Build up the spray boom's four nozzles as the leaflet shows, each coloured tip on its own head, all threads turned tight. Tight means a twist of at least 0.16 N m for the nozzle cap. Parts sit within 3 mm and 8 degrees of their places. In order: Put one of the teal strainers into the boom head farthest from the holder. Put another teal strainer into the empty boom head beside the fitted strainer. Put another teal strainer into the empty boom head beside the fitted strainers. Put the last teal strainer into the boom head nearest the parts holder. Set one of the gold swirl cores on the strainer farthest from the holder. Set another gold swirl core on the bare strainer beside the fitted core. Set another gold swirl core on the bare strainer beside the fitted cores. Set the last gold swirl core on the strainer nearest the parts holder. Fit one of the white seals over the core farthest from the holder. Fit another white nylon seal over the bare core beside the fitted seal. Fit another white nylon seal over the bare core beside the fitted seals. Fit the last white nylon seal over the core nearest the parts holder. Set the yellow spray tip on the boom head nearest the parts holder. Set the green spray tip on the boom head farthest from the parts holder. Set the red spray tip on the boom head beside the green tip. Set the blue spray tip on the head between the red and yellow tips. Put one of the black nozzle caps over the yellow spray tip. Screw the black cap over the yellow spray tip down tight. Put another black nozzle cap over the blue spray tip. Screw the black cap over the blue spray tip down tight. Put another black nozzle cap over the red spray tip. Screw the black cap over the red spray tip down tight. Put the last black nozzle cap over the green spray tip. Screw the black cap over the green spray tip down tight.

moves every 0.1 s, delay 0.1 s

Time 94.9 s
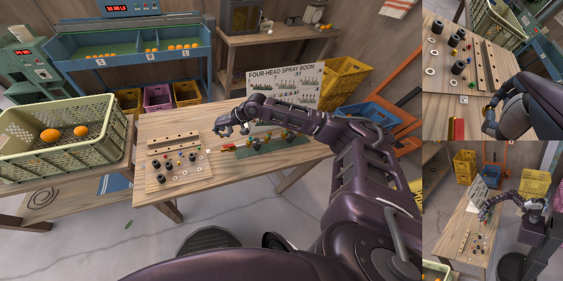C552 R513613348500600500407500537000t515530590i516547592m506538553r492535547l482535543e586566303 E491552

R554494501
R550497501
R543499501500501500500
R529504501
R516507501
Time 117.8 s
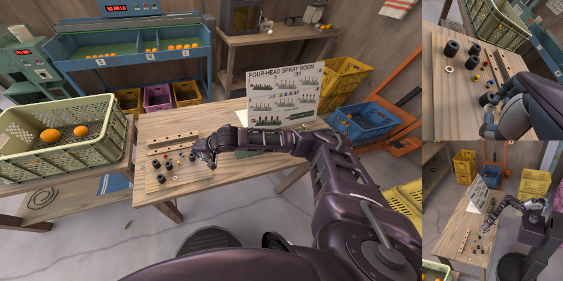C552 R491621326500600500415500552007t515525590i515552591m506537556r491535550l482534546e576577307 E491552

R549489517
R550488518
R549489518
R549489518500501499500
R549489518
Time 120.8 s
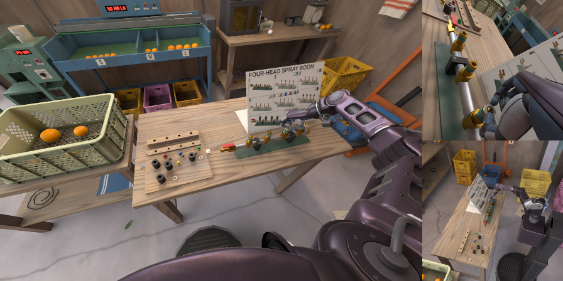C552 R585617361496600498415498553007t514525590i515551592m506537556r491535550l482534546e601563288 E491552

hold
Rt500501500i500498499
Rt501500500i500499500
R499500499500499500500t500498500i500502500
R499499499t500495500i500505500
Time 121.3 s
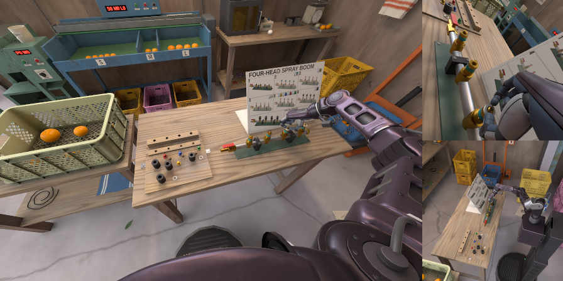C552 R585617361496600498415498553007t515525591i515551592m506537556r491535550l482534546e601563288 E491552

R499493499t499494501i499508500m500500502r500500501l500500501
R497485498t499497500i499506500m500500504r500500502l500499502
R487482494500499500500i499503500m500500504
R474483490m499500503r500500502l501499502
R461489485500498499500m499500502e508490489
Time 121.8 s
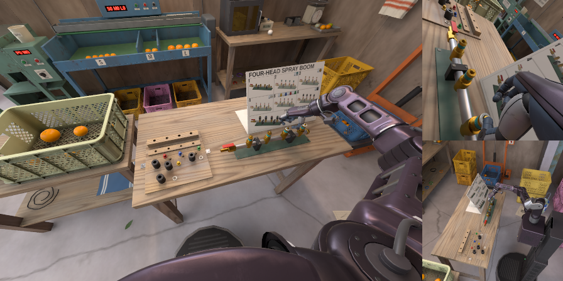C552 R581612360496600498414498551016t514519591i514559592m506537560r491535552l482533548e602561286 E491552

R452495481m500500502r500500502l500500501
R447499479501498500500l500500501
R447501478l500500501
R447502478500498500500r500499501
R447502479500498500500
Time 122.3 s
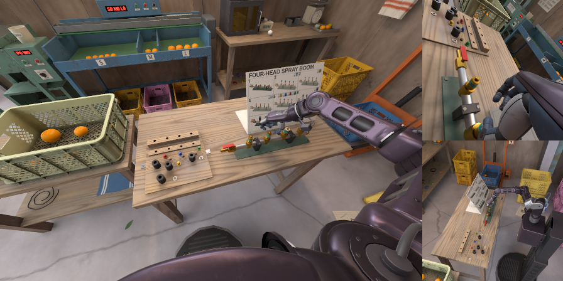C552 R557611350498600499413499549016t514520591i514559592m505537562r491535554l482532549e605559281 E491552

R446503479500498500500
R446503479500498500500
R446505479500498500500e489505517
R448507480500498500500
R448509479500498500500
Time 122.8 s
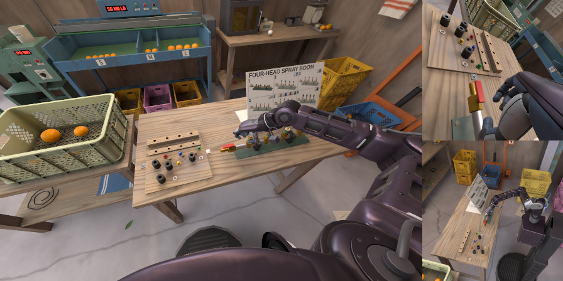C552 R529613339499600499411499545016t514520591i514559592m506537562r491534555l482532550e602561287 E491552

R448510479500498500500
R447510479500498500500
R448511479
R448511479500498500500
R448511480e463518524
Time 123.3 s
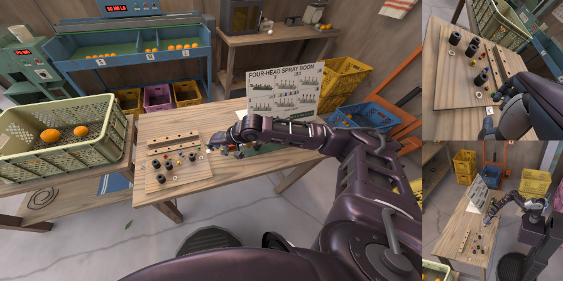C552 R500619327499600499409500542016t514520591i514559592m506537562r491534555l482532550e586571302 E491552

R448510480501498500500
R448510479501498500500
R448511479500498500500
R449511480
R454512481501499499500
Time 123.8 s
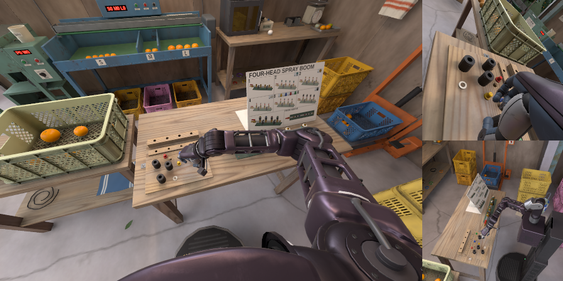C552 R475624318499600499408500539016t514520591i514559592m506537562r491534555l482532550e567579310 E491552

R461512483501498499500
R473512488
R485510494
R494506497
hold
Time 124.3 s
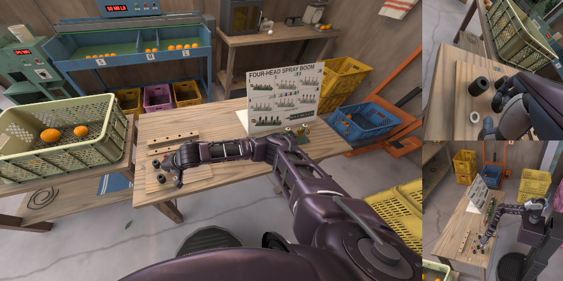C552 R461630312501600500407501538016t514520591i514559592m506537562r491534555l482532550e550587312 E491552

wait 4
R500501500
hold
hold
hold
R499505499
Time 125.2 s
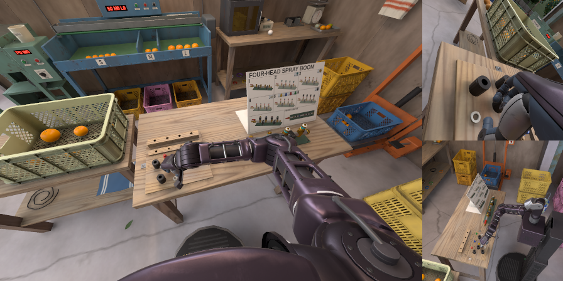C552 R461630312500600500407500537016t514520591i514559592m506537562r491534555l482532550e550588312 E491552

R499511499
R499517499e501506497
R500520499e501507496
R500519499
R500515499
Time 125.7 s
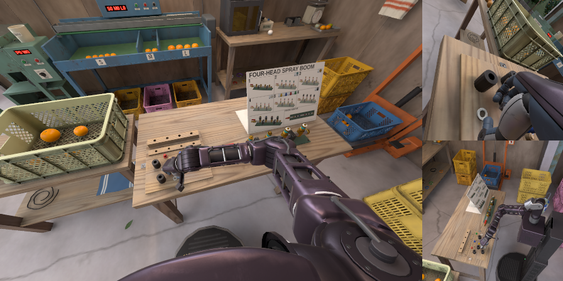C552 R461637312500600500407500537016t514520591i514559592m506537562r491534555l482532550e550590310 E491552

R499510499
R499506499t501505500i501495500
hold
R499502499500499500500
Ri500496501
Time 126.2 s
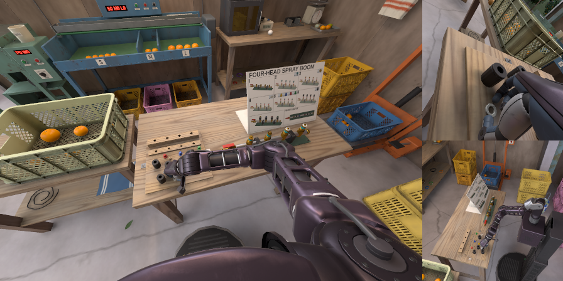C552 R461641312500600500407500537010t514523591i515555591m506537562r491534555l482532550e550592309 E491552

Rt500502500i500496501
Rt500502500i500496501
Rt500499500i500499500
Rt500501499i500499499m500500498r500500498l500501499
Rm500500497l501501498
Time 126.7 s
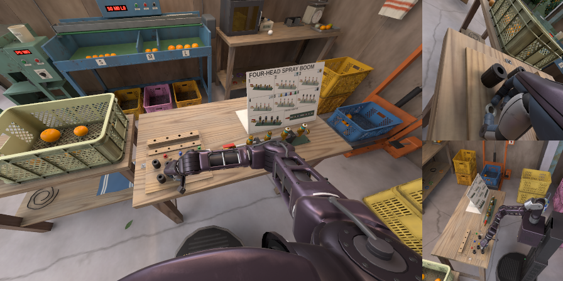C552 R461641312500600500407500537008t514524591i515552591m506537562r491534555l482532550e550592309 E491552

R500501500t500503499i500497499r500500498
R500497500m500500497r500500498l500500498
R500493500
R499486499
R500480499t501503499m500500498r500501498l500501499
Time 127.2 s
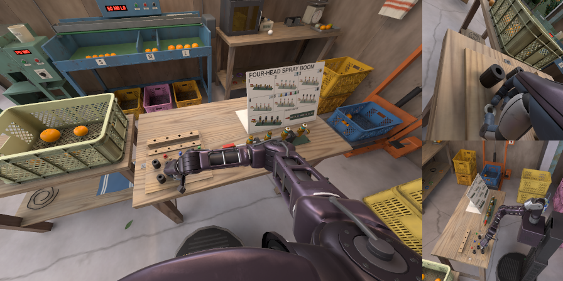C552 R461639312500600500407500537007t514525590i515552591m506537558r492534552l482533547e550592309 E491552

R502473500
R506469502
R518471507
R532477513
R542483518e543477497
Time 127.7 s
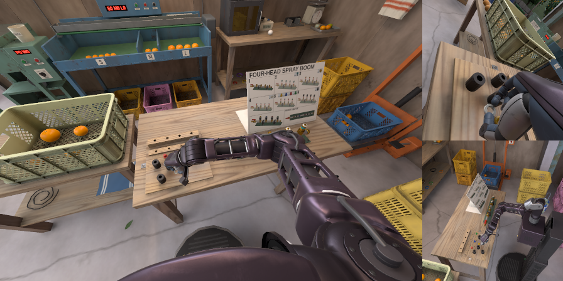C552 R469625315500600500407500537007t515525590i515552591m506537556r492535550l482534546e558583312 E491552

R547488519e547476492
R549490519
R548491520
R548490520
R548490520
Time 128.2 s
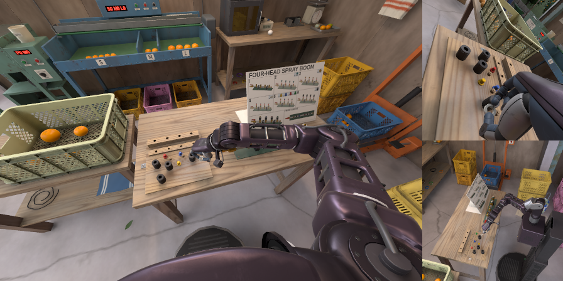C552 R494619326500600500407500537007t515525590i515552591m506537556r492535550l482534546e581572305 E491552

R549490520
R549490520
R549490520
R549491520
R548491521
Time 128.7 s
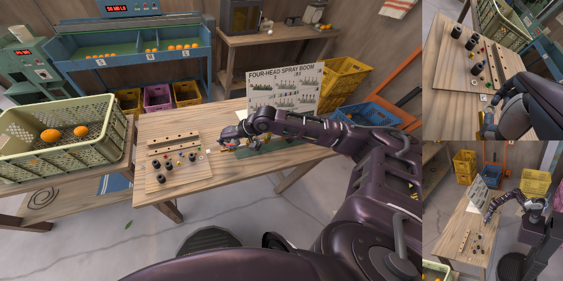C552 R517615336500600500407500537007t515525590i515551591m506537556r492535550l482534546e594564296 E491552

R548492520
R549493520
R549495520
R549496520
R548497520
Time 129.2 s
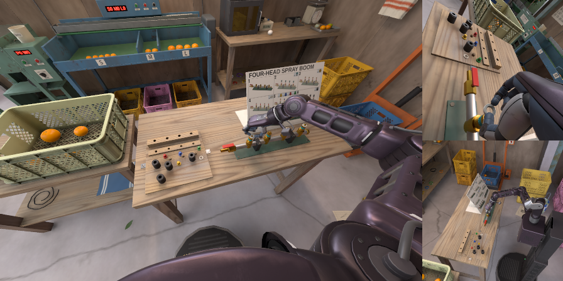C552 R546611348500600500407500537007t515525590i515551591m506537556r492535550l482534546e603560286 E491552

R544500518e502495498
R537502515e500499500
R525505510500501499500e499501501
R513508505
R505505502
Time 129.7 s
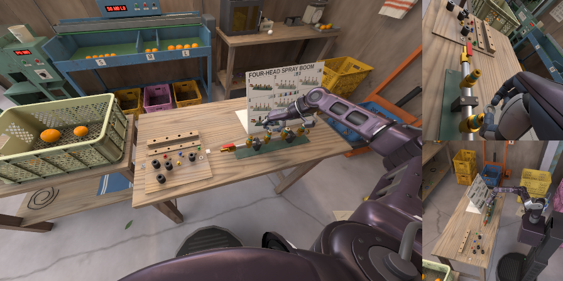C552 R562612355500600500407500537007t515525590i515551591m506537556r492535550l482534546e603560285 E491552

hold
hold
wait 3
R498499500
hold
hold
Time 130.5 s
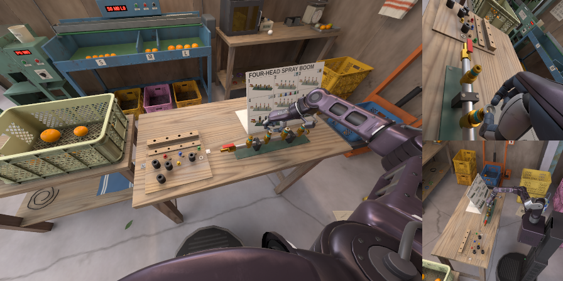C552 R563613355500600500407500538007t515525590i515551591m506537556r492535550l482534546e602560286 E491552

Rt499503499i501497499
hold
hold
R500502500496500502500
R500504501493500503500
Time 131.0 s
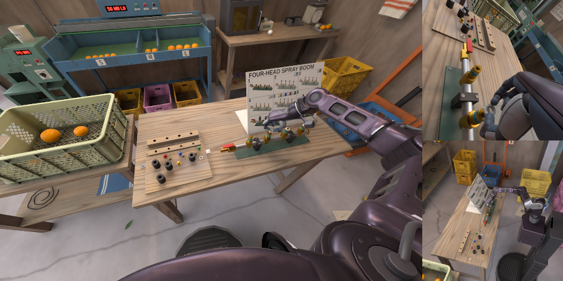C552 R563613355500600499407500538007t514525590i516551591m506537556r492535550l482534546e602560287 E491552

R500506501494500502500
R499507500
R499507499
R499506499
hold
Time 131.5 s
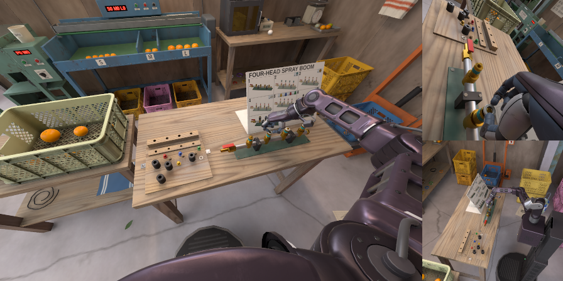C552 R563616355497600492407501537007t514525590i516551591m506537556r492535550l482534546e600562289 E491552

R499501500
hold
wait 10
Rt501503499i500497499
R499500499500499500500t501501500i500499500
Rt500499500i500501500
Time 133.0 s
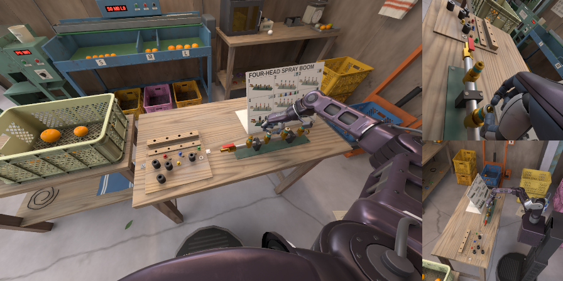C552 R563617356498600493407501537006t514525590i515551591m506537556r492535550l482534546e600562289 E491552

R499499500500499500500t499497500i500503500
R499493500500500500500t499495500i500505500
R497486499501502500500i499506500m500500502r500500502l500500501
R487482496501507500500t500498500m500500504l501499502
R475483493500512499500m500500505r500500503l501499502
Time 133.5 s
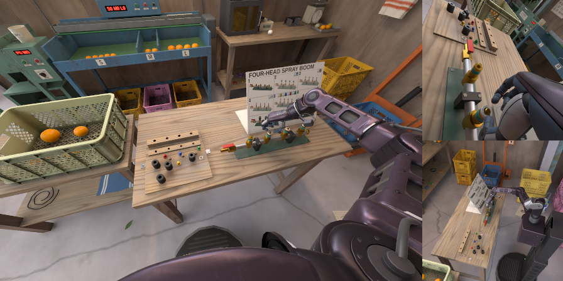C552 R563614355497600493408500539014t513520590i515557591m506537557r492535551l481534546e601561288 E491552

R465490491500516499500t501500500l501499502
R459496490501518499500r500500502l500499502
R456500489501519499500m500500501
R456502488501519499500l500500501
R456504489501519500500r500499501
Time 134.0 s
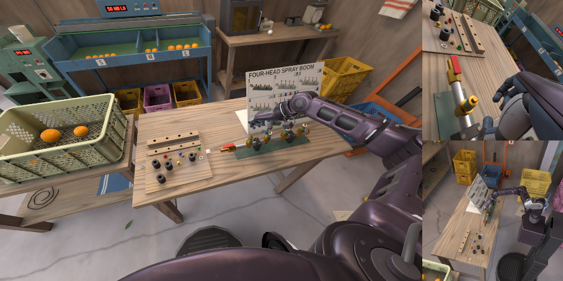C552 R546611351498600495421502562015t514520590i514558591m506537562r492535554l482533549e602559286 E491552

R456505489500519500500e489504515
R456508489500519499500e484508520
R457510490501519499500e479512523
R458513490501519499500e475518524
R458514490501519499500e469520526
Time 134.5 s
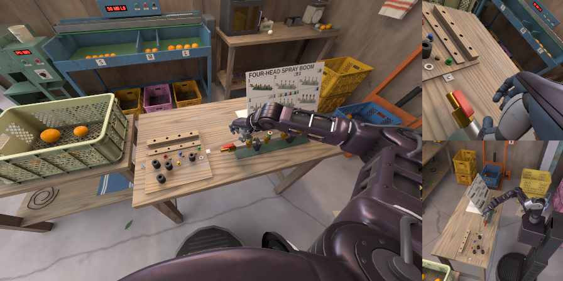C552 R521615345498600497449502586015t514520590i514558591m506536562r492534555l482533550e592565298 E491552

R459514491501519499500e464521526
R458514490501519500500e458517527
R458515489501519500500e454509528
R458515489501519499500e446486534
R461515490501518499500e439466535
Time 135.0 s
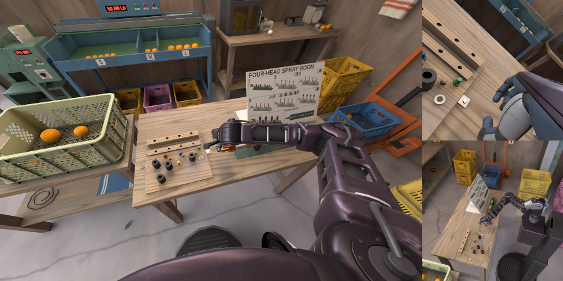C552 R502622340498600498477501597015t514520590i514558591m506536562r492534555l482533550e575571309 E491552

R467515492501516499500e438463528
R478514495501512499500e454476516
R488511497500508499500e470487508
R495506498500504500500
R498501498500502500500
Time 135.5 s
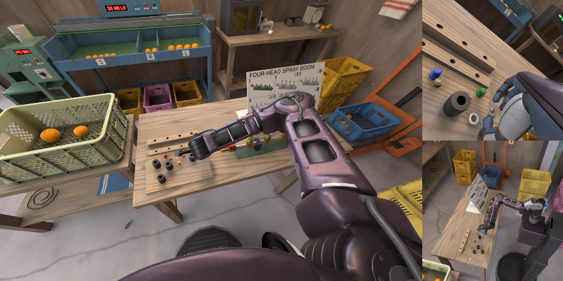C552 R488629337500600500502500600015t514520590i514558591m506536562r492534555l482533550e548557321 E491552

hold
hold
R499500499
hold
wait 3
R500506498e498500500
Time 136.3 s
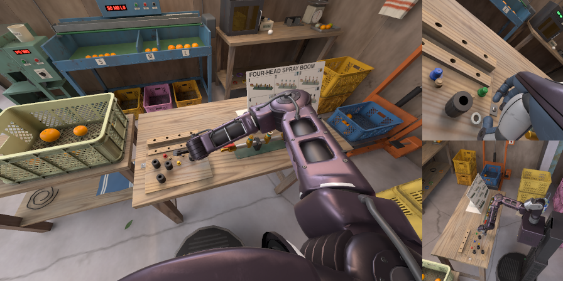C552 R487630337500600500504500600015t514520590i514558591m506536562r492534555l482533550e548558321 E491552

R501512498e496502500
R500517498e492500501
R500519499e490501501
R499518499e490501501
R499515499e492504500
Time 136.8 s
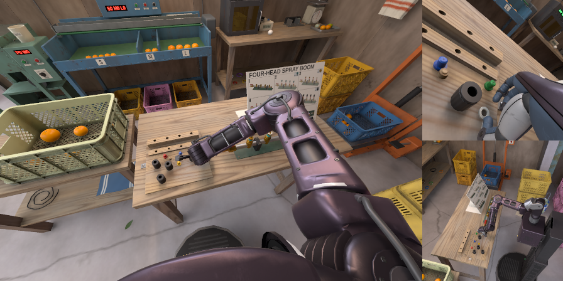C552 R488638337500600500504500600015t514520590i514558591m506536562r492534555l482533550e545559321 E491552

R499510499e496503500
R500505499t500505500i500495500
R500502499500499500500
hold
Ri500496501
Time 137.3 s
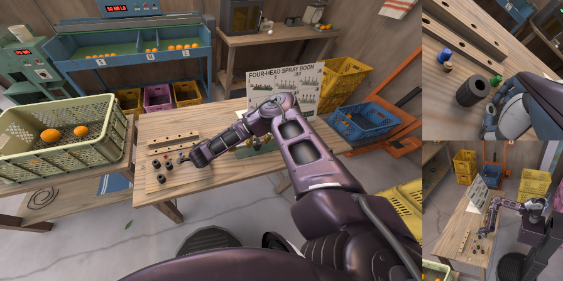C552 R488642337500600500503500600008t514524590i515553591m506536562r492534555l482533550e543560322 E491552

Rt500502500i500496501
Rt500501500i500498501
Rt500500499i500499499
Rt500501499m500500498r500500498l500500498
Rt500503499i500497499m500500497
R499500499i500497500r500500497
R499497499m500500497l501501498
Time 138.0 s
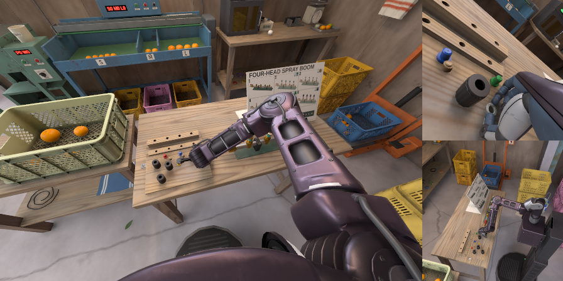C552 R488642337500600500503500600007t514525590i515552590m506537560r492534554l482533548e543560321 E491552

R499493499t501502500r500500498
R499486499
R500479499
R502471500500499500500t500503499i500497499m500500499r500501499l500500499e504475501
R507467501
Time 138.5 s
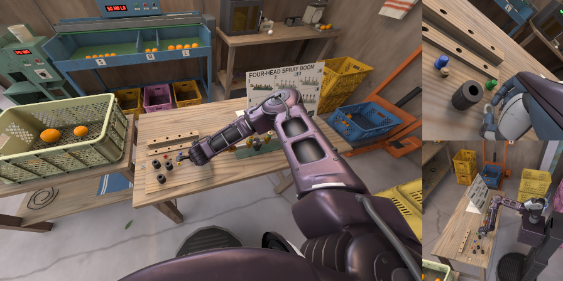C552 R488636337500600500503500600007t515525591i515551591m506537557r492534551l482534546e544557322 E491552

R521468504500498500500e521461497
R536474507500496500500e537467492
R546479509500496500500e551479486
R550483510500496499500e558490480
R551483511500496499500e564500473
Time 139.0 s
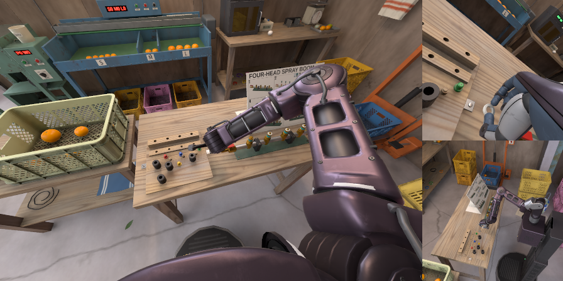C552 R504622340500600500497500600006t514525591i515551591m506537557r492535551l482534546e566541316 E491552

R550484511500495500500e563507467
R552485511500496500500e559510462
R551485511500496500500e551509460
R547488510500496499500e542507462
R540492508500496499500e529503469
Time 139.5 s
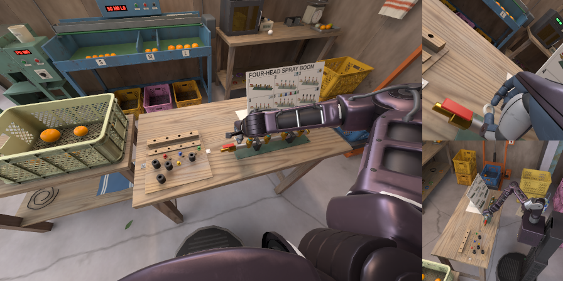C552 R528614346500600500490500600006t514525591i515551591m506537557r492535551l482534546e590543301 E491552

R528499506
R515504503
R506504502
hold
hold
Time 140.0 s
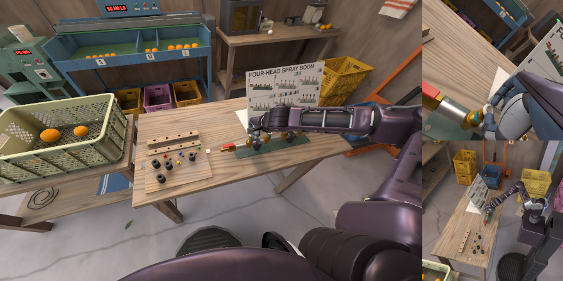C552 R542613349500600500486500599006t514525591i515551591m506537557r492535551l482534546e599545292 E491552

R499500499501499500500
hold
R499500499500500500500
hold
hold
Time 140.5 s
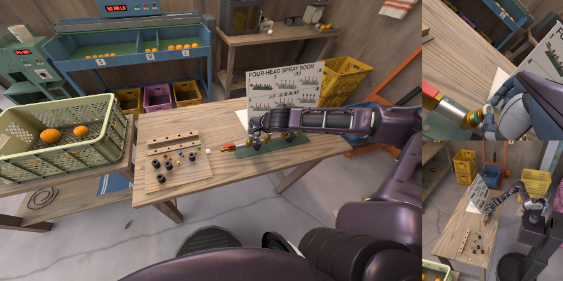C552 R542613349500600500486500599006t514525591i515551591m506537557r492535551l482534546e599545292 E491552

hold
hold
R500501500500500501500
R501503500500500502500
R501505500
R500506500
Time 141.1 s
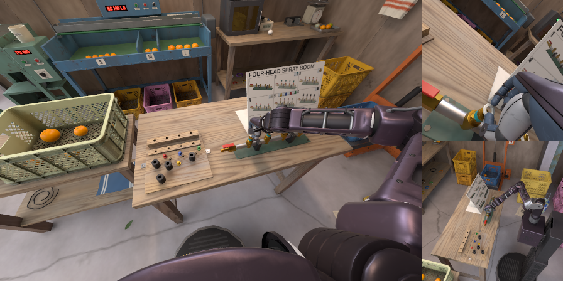C552 R542614349498600500486500599006t514525591i515551591m506537557r492535551l482534546e599545292 E491552

R499507500
R499507499
hold
hold
hold
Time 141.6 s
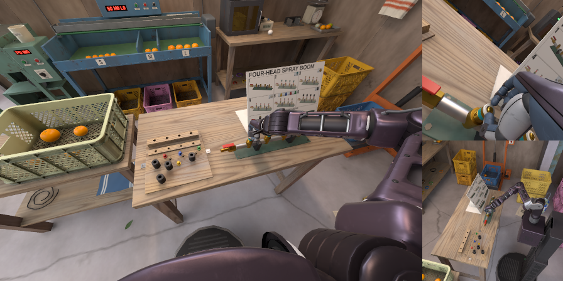C552 R542617349498600500486500599006t514525591i515551591m506537557r492535551l482534546e599547292 E491552

Rt500502499i500499499
R499500500500499500500t500500499i500499500
Rt500498500i500502500
R499499499500499500500t500495501i500504500
R499493499t499494501i499508500m500500502r500500501l500500501
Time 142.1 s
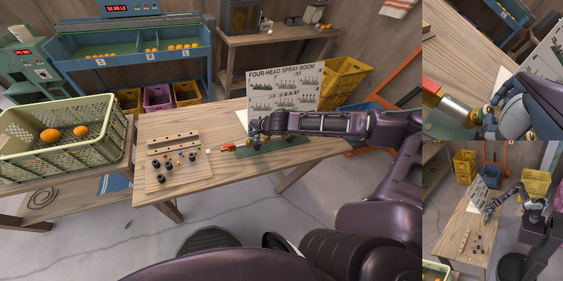C552 R542617350498600500485500599008t514524590i515552591m506537557r492535551l482534546e599547292 E491552

R499486499t500497500i499506500m500500503r500499502l500499502
R499483500m500500504r500499504l500499503
R499484499m500500503l500499503
R499490499m500500503
Rr500500501
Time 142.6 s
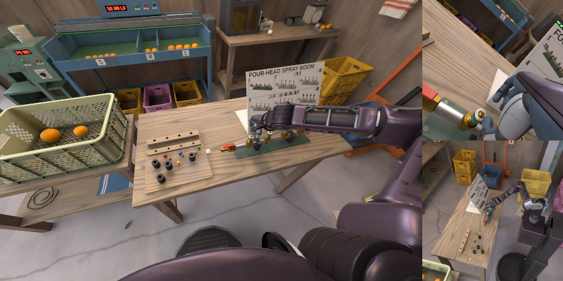C552 R542610349498600500485500599015t514520591i514559591m506536561r492533554l482532549e600545291 E491552

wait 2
Rt500500501i500501502
Rt500495507i500507509m499501510
Rt500485513i501518513m498512529
Rt501476512i504525510m499531539
Rt499476505i505518504m500548530
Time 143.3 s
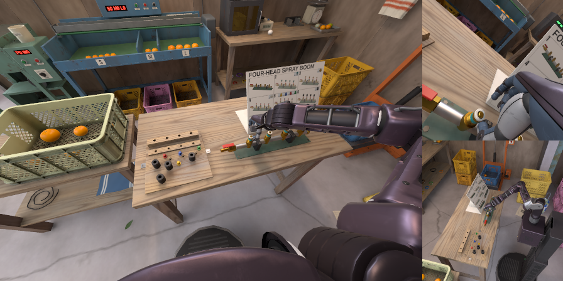C552 R542610349498600500485500599045t515505604i515578605m504547592r492533555l482532549e600545290 E491552

Rt498485500i505508500m501536515
Rt498493499i503504499m501523502
Rt499497499m501511499
hold
hold
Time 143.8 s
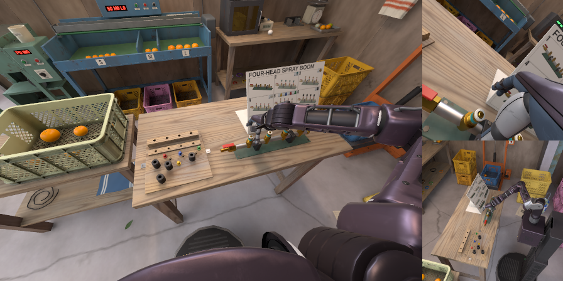C552 R542610349498600500485500599081t513490603i520589604m505588605r492533555l482532549e600545290 E491552

R493500498500497500500t500513501i500492501m500491500
R484502496500495500500t500517501i500488501m500488500
R471504493500491500500t500515501i500488500m500488500e488496515
R460506490500487499500t500512500i500489500m500488500
R452508487500484499500t500514500i500489500m500488500
